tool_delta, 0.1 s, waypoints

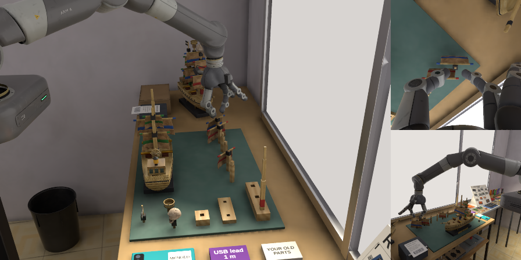R 65 552 1318, 5 100 5, 71 -7 70, 26, tips 0 -26 175, 30 122 160, 0 24 178, -30 123 159. Base. Camera 668, -1 43 90, 100 3 0

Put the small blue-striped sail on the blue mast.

R499500524500499501501t500500500i500505496m500500500r500502498 B501500500
